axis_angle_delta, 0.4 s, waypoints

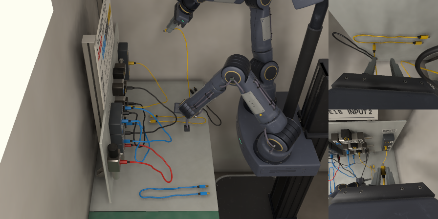R 499 -205 498, 49 -17 -85, -8 -98 15, 13. L 424 -111 104, 1 -70 -72, 99 -8 9, 40. Base. Camera 554 1254 1466, -2 -71 -71, -100 2 0

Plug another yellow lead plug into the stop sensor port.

right position: 0.0 0.0 0.0; gripper: 0.0
left position: 0.0 0.0 0.0
base: 0.0 0.0 0.0
